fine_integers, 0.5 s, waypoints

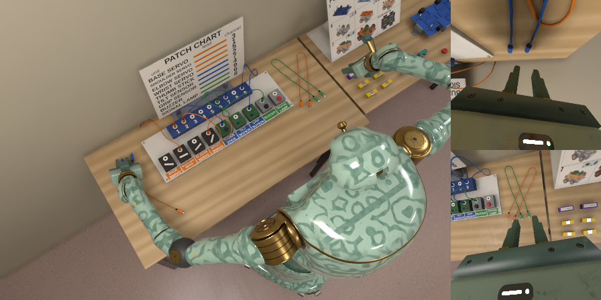R 416 -399 251, 49 4 -87, 7 -100 -1, 26. L 630 490 70, 79 -9 -60, 25 95 19, 26. Base. Camera 35 424 1412, 29 -21 -93, -55 -83 1
41575,-39895,25067,-30129,-1100,-7934,2594,62983,49042,7025,3863,21835,754,2560,0,0,0

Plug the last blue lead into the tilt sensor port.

41570,-39908,25062,-30129,-1100,-7935,2594,63319,49473,5697,956,21839,-349,2560,4,0,2
